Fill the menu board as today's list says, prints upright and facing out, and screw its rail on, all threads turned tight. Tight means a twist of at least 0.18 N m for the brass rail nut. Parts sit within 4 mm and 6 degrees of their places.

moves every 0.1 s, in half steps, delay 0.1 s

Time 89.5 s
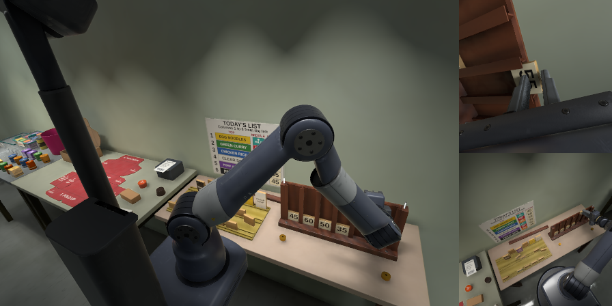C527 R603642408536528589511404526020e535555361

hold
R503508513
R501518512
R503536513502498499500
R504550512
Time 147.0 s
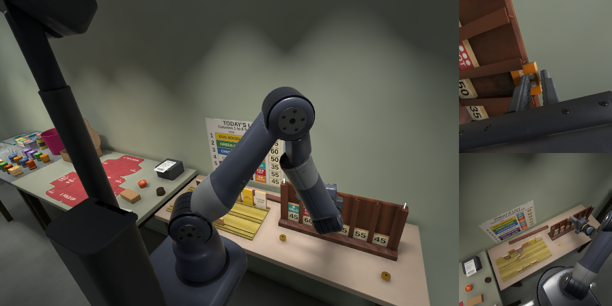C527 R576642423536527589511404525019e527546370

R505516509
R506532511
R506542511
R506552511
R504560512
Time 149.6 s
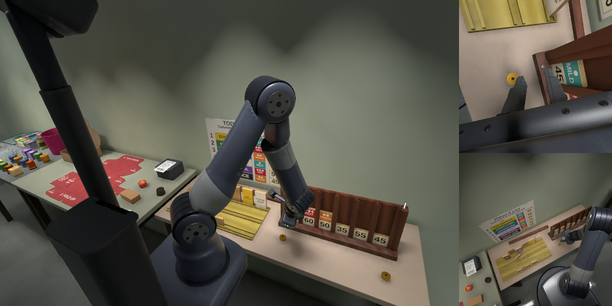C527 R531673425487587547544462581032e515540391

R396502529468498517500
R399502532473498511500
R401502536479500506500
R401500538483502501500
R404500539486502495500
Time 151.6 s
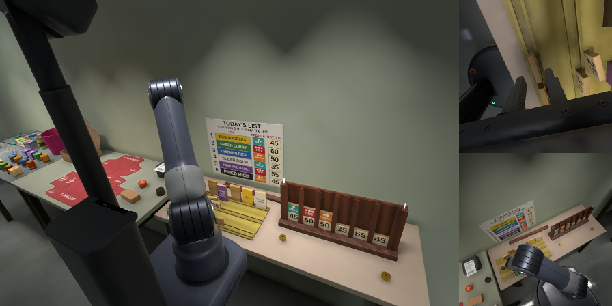C527 R440678462500600500550500586032e450542426

hold
hold
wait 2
R503498498
hold
hold
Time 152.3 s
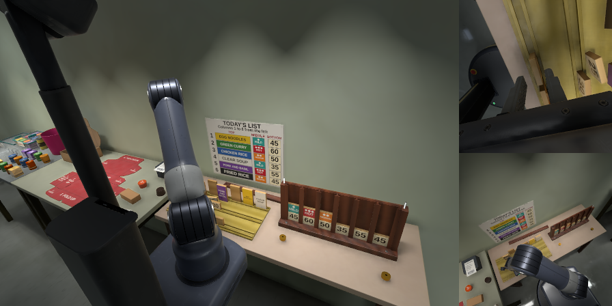C527 R440678462500600500550500586032e449543426

hold
R503510498500500500490
R505520496
R505528496
R503532498
R503530498
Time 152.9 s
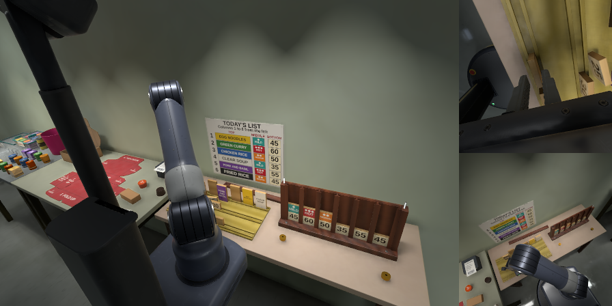C527 R441683462500600500550500586022e449546431

R502524499
R502512499
hold
hold
R502500499500502500478
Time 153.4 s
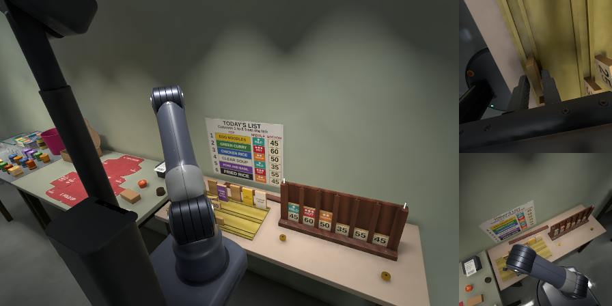C527 R441687462500600500550500586022e448549433

hold
hold
R500498497
hold
hold
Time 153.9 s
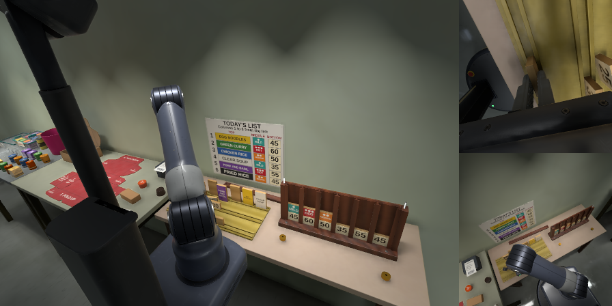C527 R441687461500600500551500586010e448549433

hold
R502482499
R502462499
R502436499
R508420497
R530416487
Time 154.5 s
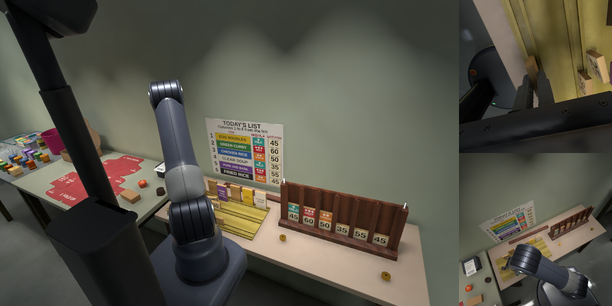C527 R441677462500600500551500586010e450543428

R559428478
R581446471
R594462465
R600468463
R599472464
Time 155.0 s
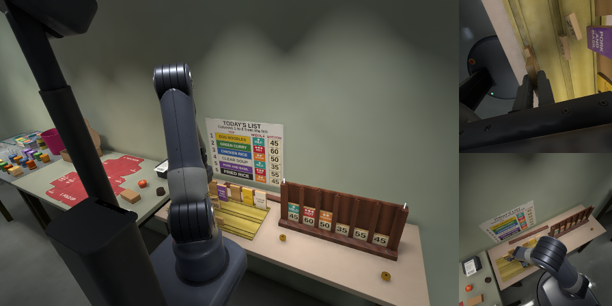C527 R460662455499600500551501586010e461531411

R602472465
R603470464
R600470463500498497500
R602470465
R602470465499500498500
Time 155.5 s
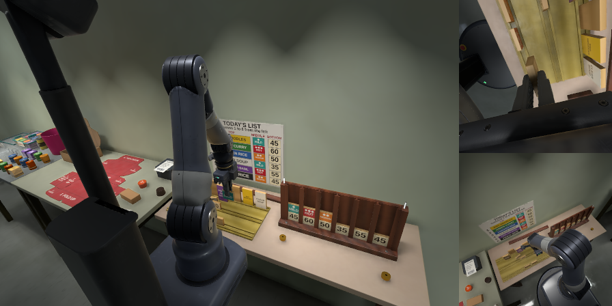C527 R487654445499600501550500586010e472526399

R602470465
R603470464
R602470465
R600470466
R602470465
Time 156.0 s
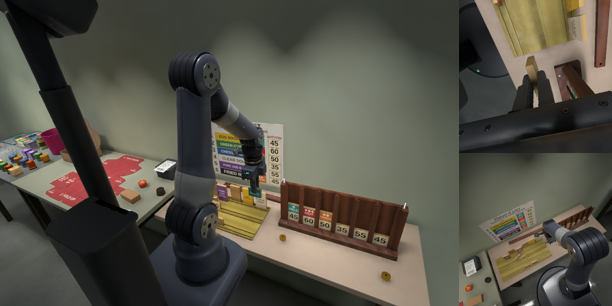C527 R514646436499600501551500586010e479525390

R600470466
R602470465
R602472465
R603474466
R604476468499498498500
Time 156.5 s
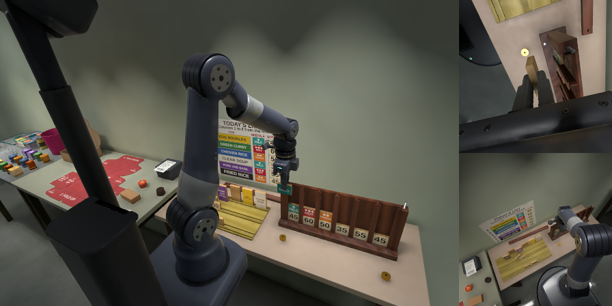C527 R541638427499600501551500586010e487526387

R604476468
R601480470499500498500
R604484471
R602490475
R601494478
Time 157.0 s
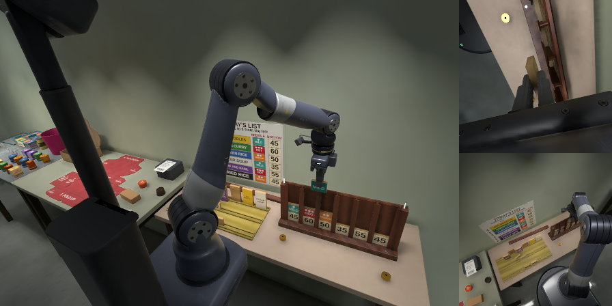C527 R569633419500600500550500587010e501531387

R591502483
R575508490
R550510497499500498500
R530508497
R512502499
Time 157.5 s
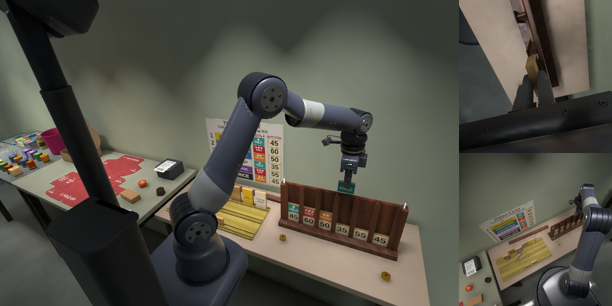C527 R589634416500600500550500587010e516540389

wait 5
R497498500
hold
hold
hold
R500514500500500500507
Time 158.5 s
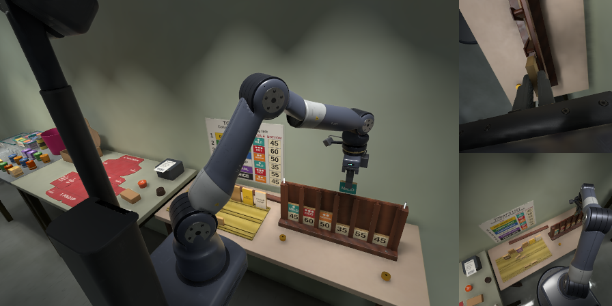C527 R590634416500600500550500587010e517540389

R500528500
R500534500
R500532500
R500528503
R501522504503500498500
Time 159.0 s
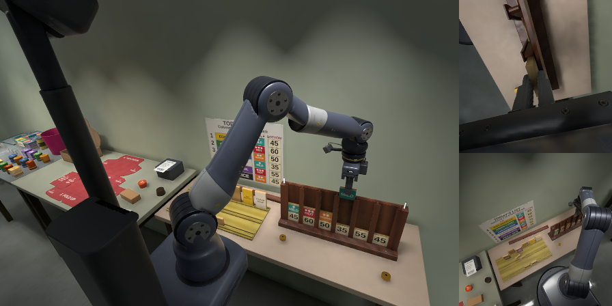C527 R590642416500600500550500587010e520543390

R503512508512498493500
R506502511523498487500
R505498514531500481500
R508496517535500480507
R508494517540498480500
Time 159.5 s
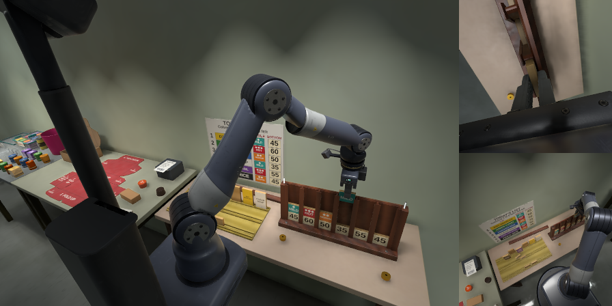C527 R590644416508599514549484585013e518541387

R505494516541498478510
R505494516542498475505
R500496507539500478500
R499496508538500481500
R500496510538498481500
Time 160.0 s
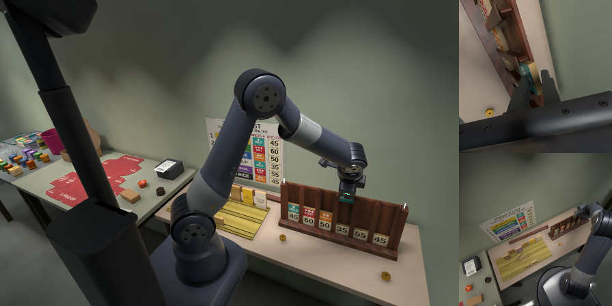C527 R591643417526586544543449574020e514536380

R500496510537496482500
R500498510537492482500
R497498510537490482500
R497498510537490482500
R499498511535490483500
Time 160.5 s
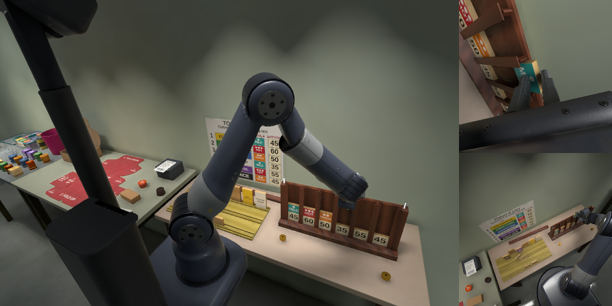C527 R590642416536562569529422555020e517538373

R502498509536490485500
R502498509536488485500
R502498509535490483500
R502498509530492487500
R503498510521494491500
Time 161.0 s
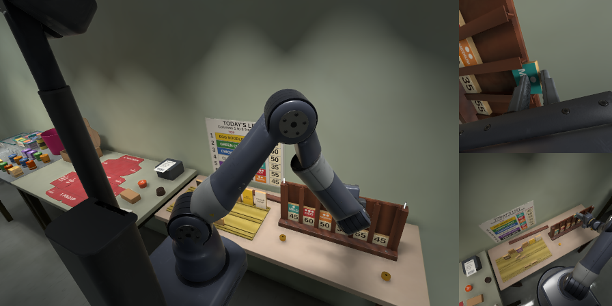C527 R590642415536534587513406531019e528546367

hold
R504498512506498498500
hold
hold
R504506512
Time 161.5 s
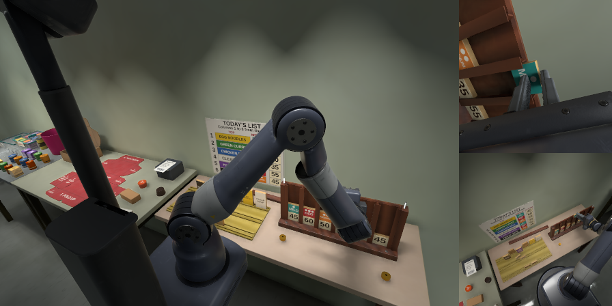C527 R590642415536527589511404525019e531550365

R503516510
R504532512
R504544512
R504552512
R504562512
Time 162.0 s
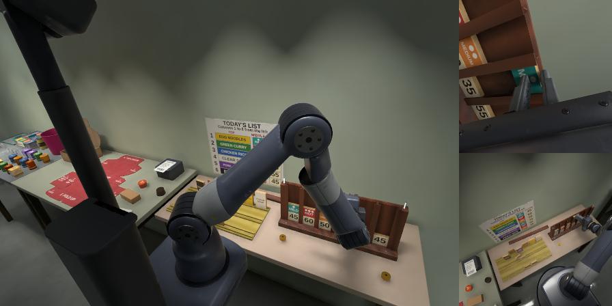C527 R590649415536526590511404524019e535554365

R505564514
R505564514
R505558514
R504552512
R504540512
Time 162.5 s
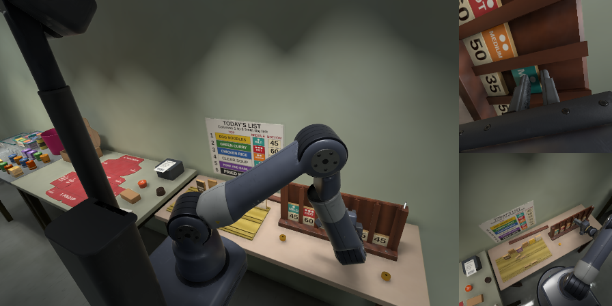C527 R590665415536526590510404524019e543567364

R505526514
R505514514
hold
hold
hold
R497498500
